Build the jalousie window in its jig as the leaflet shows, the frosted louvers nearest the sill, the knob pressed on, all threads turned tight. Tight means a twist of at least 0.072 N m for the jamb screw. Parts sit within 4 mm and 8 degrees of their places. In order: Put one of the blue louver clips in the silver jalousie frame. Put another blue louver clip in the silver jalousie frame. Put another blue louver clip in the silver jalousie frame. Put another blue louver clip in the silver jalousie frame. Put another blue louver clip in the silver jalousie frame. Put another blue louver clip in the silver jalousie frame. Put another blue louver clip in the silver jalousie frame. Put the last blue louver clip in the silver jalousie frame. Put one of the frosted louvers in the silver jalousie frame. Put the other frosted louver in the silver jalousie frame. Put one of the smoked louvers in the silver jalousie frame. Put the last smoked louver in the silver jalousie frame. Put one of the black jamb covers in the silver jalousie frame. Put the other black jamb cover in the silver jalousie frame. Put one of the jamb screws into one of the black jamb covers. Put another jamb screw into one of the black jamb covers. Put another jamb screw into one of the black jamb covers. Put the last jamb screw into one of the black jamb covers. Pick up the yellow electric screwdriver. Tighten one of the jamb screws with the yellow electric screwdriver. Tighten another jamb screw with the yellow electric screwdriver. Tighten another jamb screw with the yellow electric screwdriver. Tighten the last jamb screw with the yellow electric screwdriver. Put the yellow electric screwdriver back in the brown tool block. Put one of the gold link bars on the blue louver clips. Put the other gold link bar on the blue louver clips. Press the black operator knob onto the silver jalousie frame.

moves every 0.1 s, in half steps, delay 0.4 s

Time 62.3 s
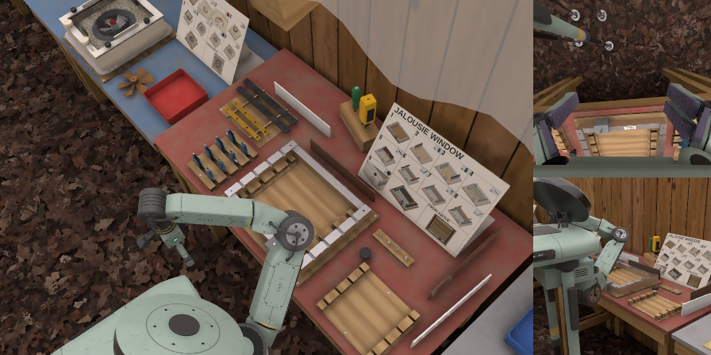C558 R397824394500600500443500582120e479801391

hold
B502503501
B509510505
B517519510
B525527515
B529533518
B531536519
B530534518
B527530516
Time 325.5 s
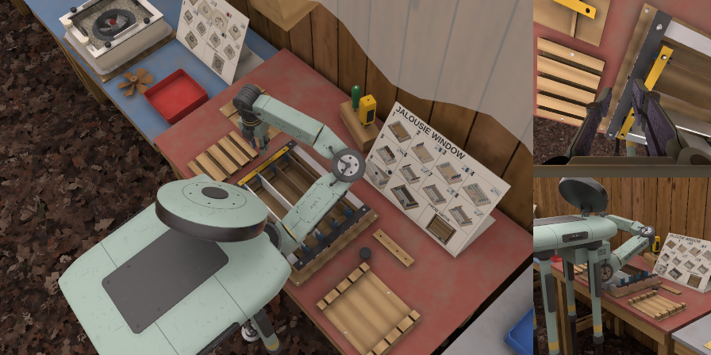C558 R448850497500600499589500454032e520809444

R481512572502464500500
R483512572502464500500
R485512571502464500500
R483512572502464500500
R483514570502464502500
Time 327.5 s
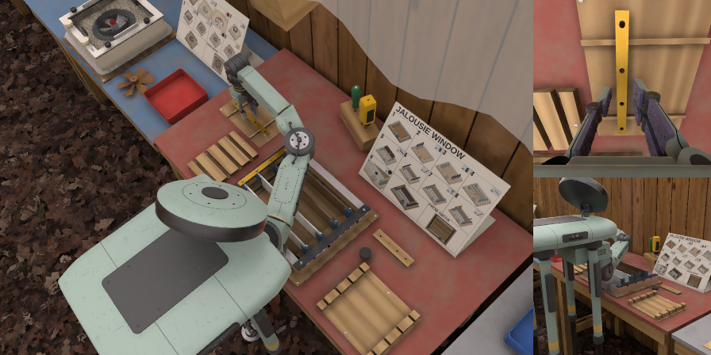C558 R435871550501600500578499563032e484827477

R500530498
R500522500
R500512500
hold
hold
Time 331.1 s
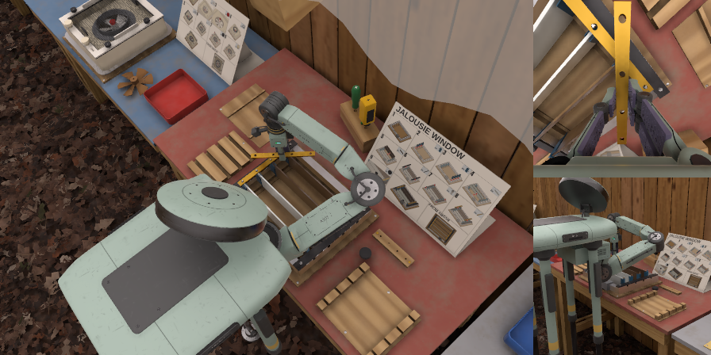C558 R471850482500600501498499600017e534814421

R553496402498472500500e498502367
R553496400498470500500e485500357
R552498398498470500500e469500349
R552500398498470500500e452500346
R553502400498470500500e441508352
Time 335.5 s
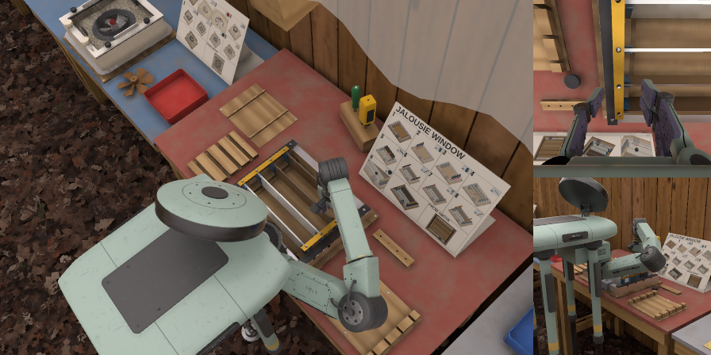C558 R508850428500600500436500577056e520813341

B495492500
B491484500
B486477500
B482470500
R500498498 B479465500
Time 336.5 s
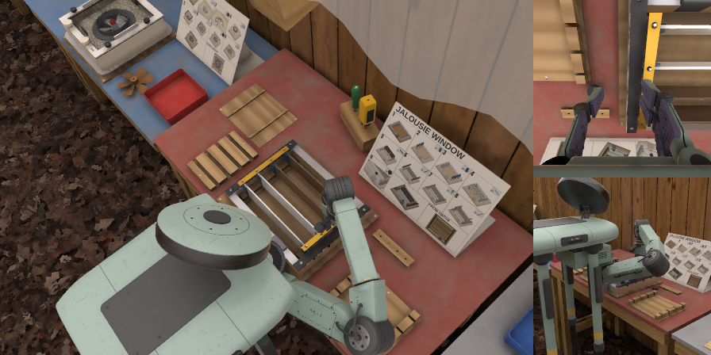C558 R511850408500600500436500577056e523813321

B487478500
B491485500
B496493500
hold
hold
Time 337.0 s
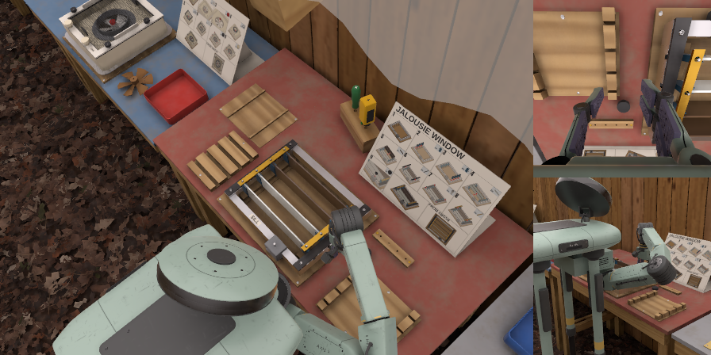C558 R514850389500600500436500577056e526813304

hold
hold
R513512516
R530528536
R546542555
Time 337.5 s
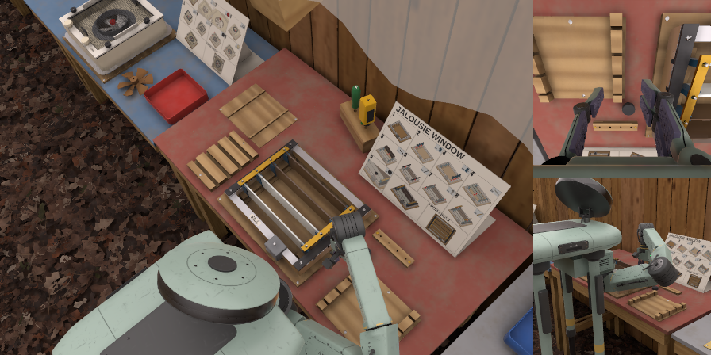C558 R515850386500600500436500577056e527813300

R551552565
R551556565e535510553
R546554557e527510544
R533544539
R517532519
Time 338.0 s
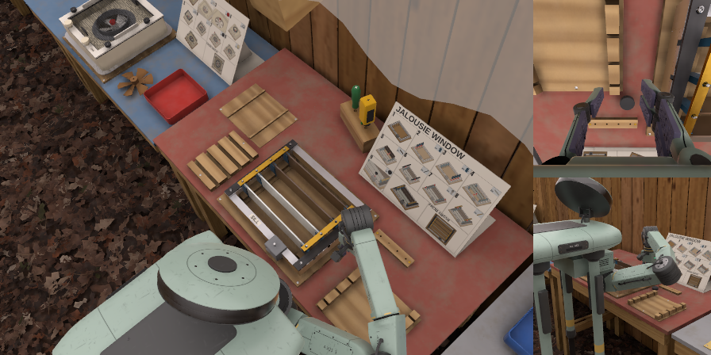C558 R523858396500600500436500577056e534815309

R508518509
hold
hold
hold
hold
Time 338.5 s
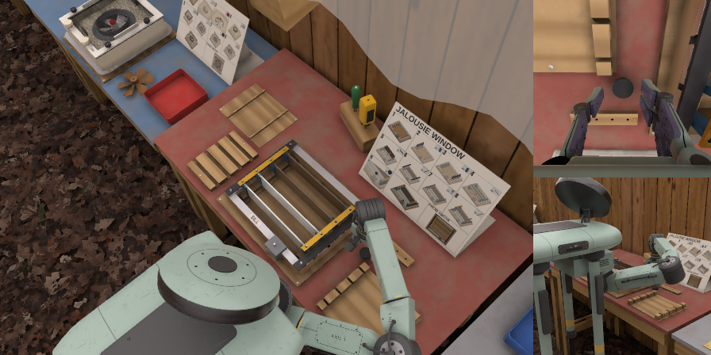C558 R530868405500600500436500577056e538818316

hold
R500500502
hold
R500500502
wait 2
R500518500
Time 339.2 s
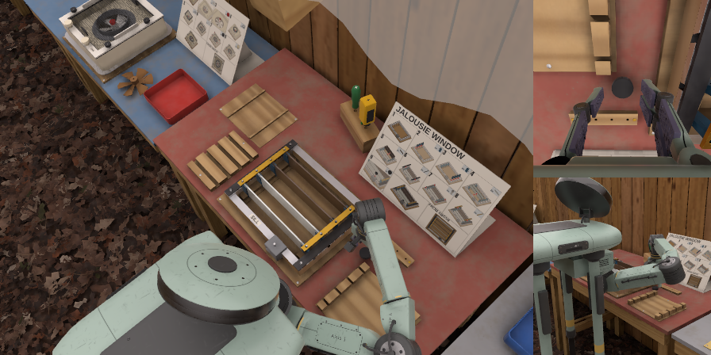C558 R530868406500600500436500577056e538818316

R500534500
R498536500
R498528498
R500518498
hold
hold
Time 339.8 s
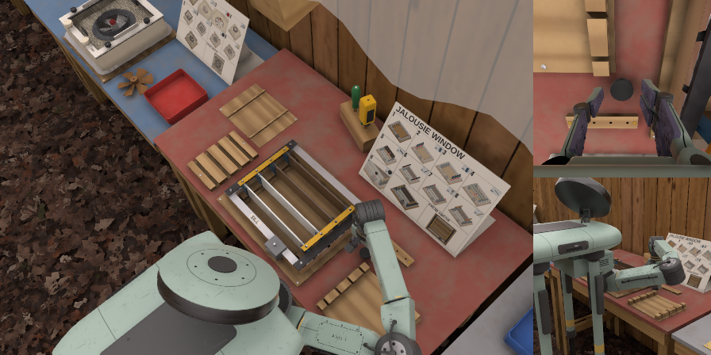C558 R531873406500600500436500577056e539820316

R500498500500500500471
hold
hold
hold
hold
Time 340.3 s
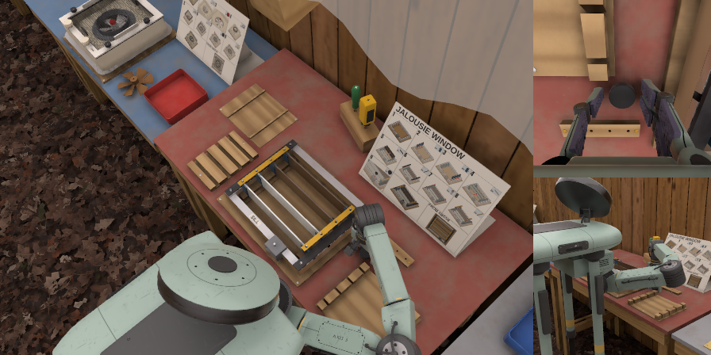C558 R530876406500600500436500577056e539822316

hold
hold
hold
hold
hold
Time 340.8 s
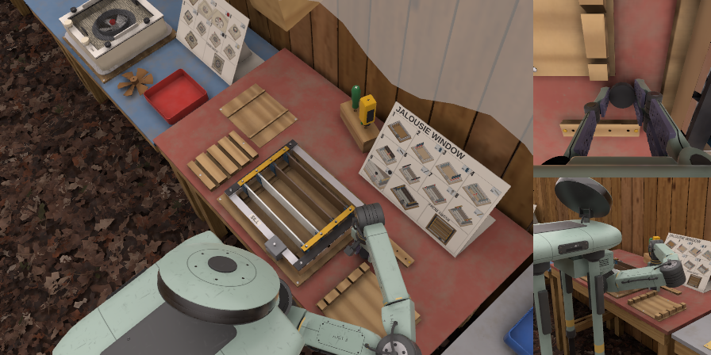C558 R530876406500600500436500577036e539821316

R500474500
R498444500
R490416502
R476402502
R452408504e486446516
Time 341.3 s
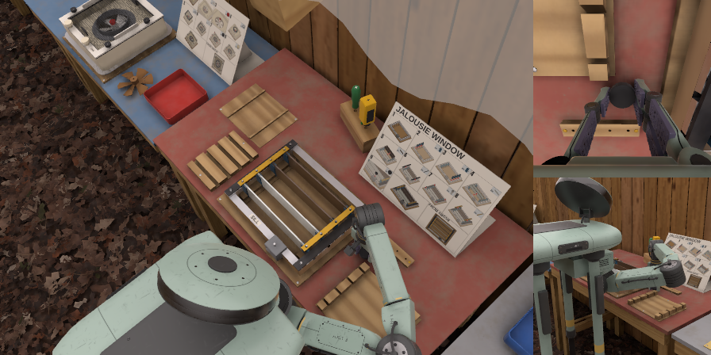C558 R530874406500600500436500577035e539821316

R428424506e485444521
R406450509e486450527
R392474512e503474540
R386490511e515490552
R386498511e521496565
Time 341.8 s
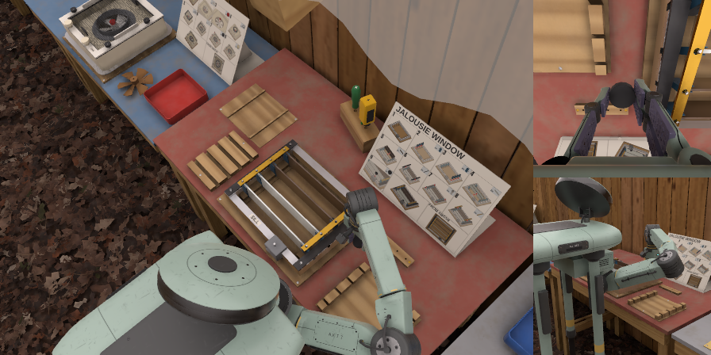C558 R521851406501600501436500577035e536808319

R384502509e519496578
R384504511e522502598
R386506511e519506614
R386510511e510502622
R398522509e505514627
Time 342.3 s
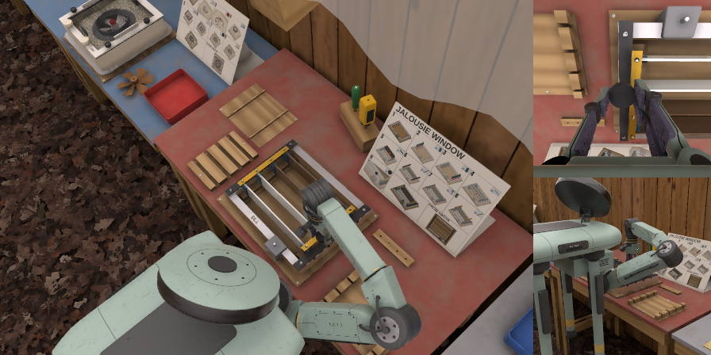C558 R494847409501600500436500577035e537804329

R412534506e499518616
R444538505e501526583
R474534502e507536554
R490522500e508530527
hold
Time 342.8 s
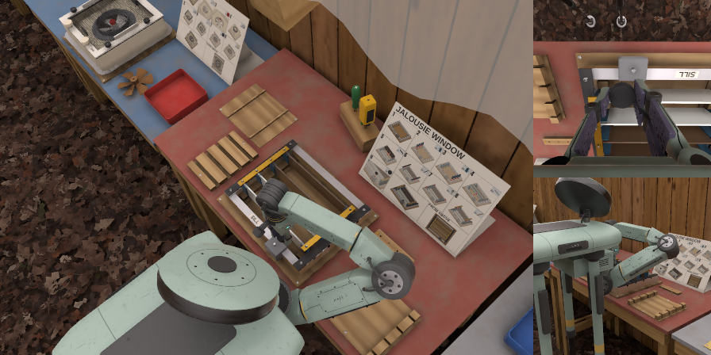C558 R466851411501600500436501577035e540804359

hold
hold
hold
R500502500
R500504500
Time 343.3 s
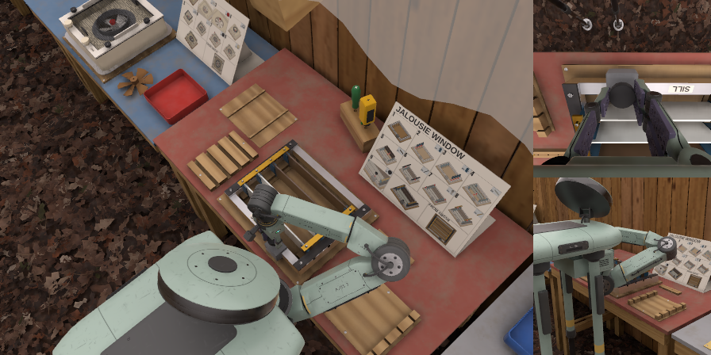C558 R460856412500600500436500577035e540809372

R500506500
R500506500
R500508500
R500508500
R500508500
R500508500
R500506500
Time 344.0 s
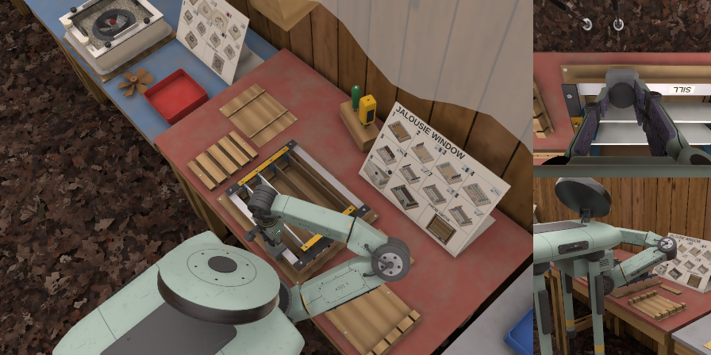C558 R460858412500600500436500577035e541810373

R500506500
R500508500
R500506500
R500504500
hold
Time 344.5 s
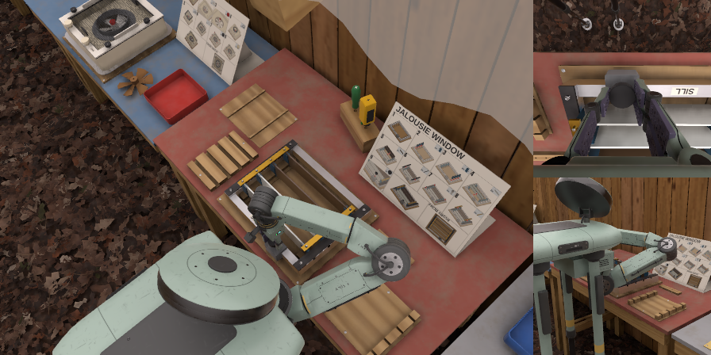C558 R460860412500600500436500577035e541810373

hold
hold
R500506500
R500510500
R500514500
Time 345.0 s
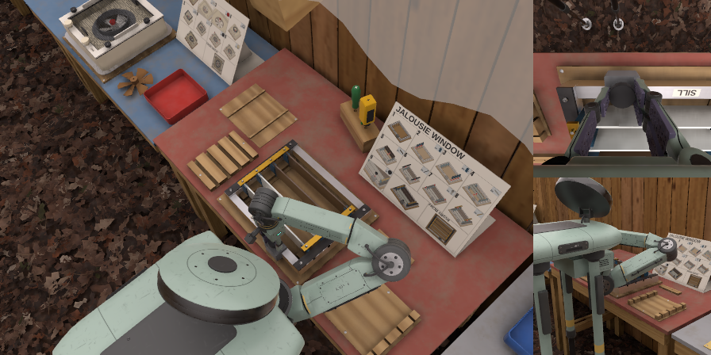C558 R460861412500600500436500577035e541811373

R500518500
hold
hold
R500510500
R500504500
R500500500
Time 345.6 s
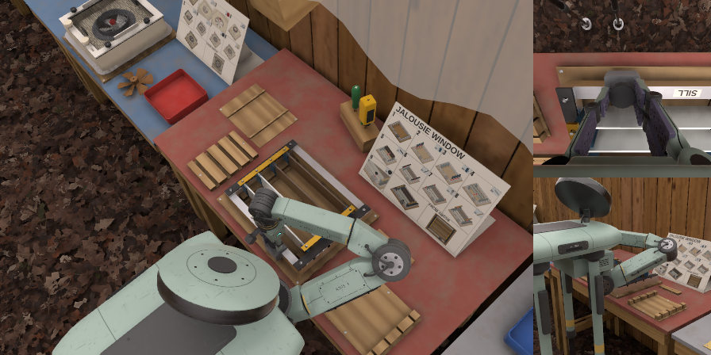C558 R460861412500600500436500577035e541811373

R500494500
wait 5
R500496500
R500498500498498500520
hold
R500500500500500500500
hold
hold
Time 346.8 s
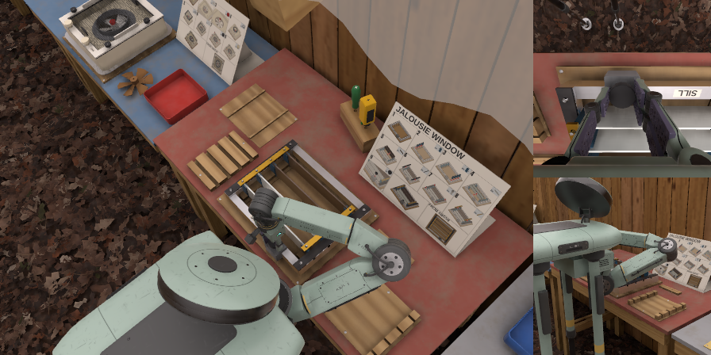C558 R460861412500600500436500577035e541811373

R500500500
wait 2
R500480500
R498458500
R492436503
R485426509500500500540
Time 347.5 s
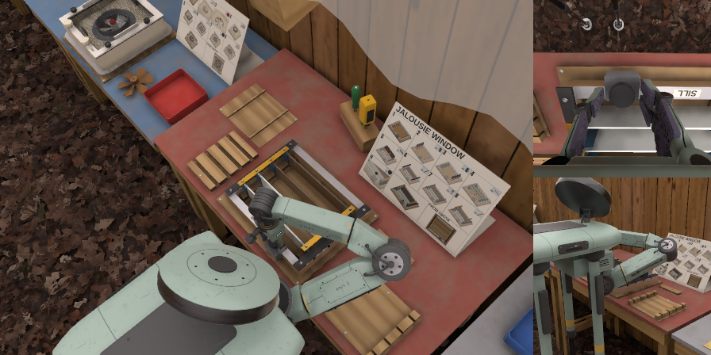C558 R460861412500600500436500576055e541811373

R468424517500500500540
R453432524500500500540e460458553
R450444526498500500540e460472567
R455458524e463478557
R466472518500500500500e470484539
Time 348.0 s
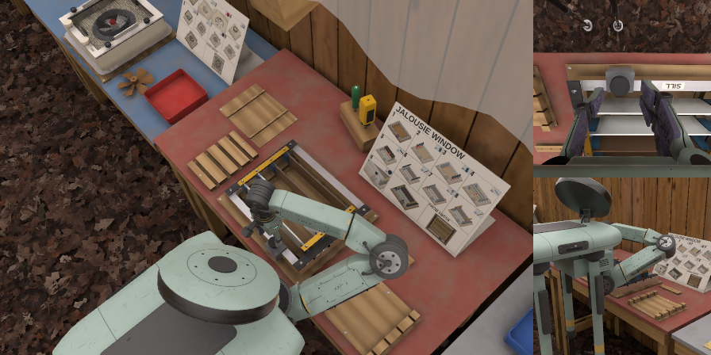C558 R458847413500600500436500576057e537804376

R476482512e479494532
R487490506e489500520
hold
hold
hold
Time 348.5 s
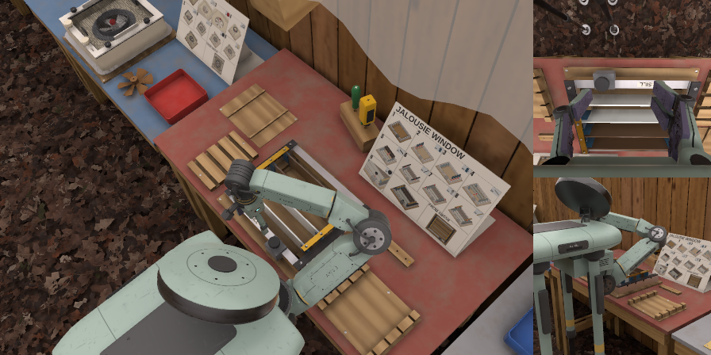C558 R447834419500600500436500576097e528798389

hold
hold
hold
hold
hold
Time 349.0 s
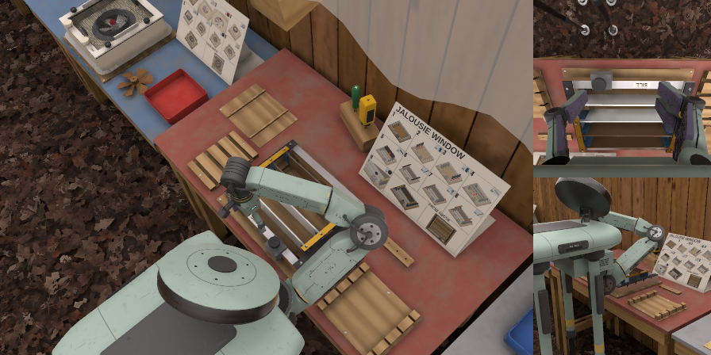C558 R446834419500600500436500576100e527798390

hold
hold
hold
hold
hold
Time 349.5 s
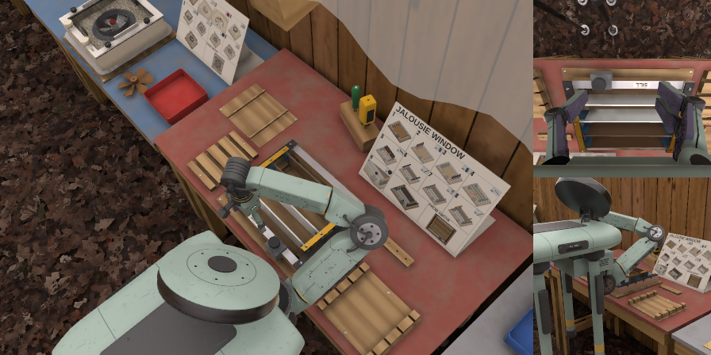C558 R446834419500600500436500576100e527798390

done
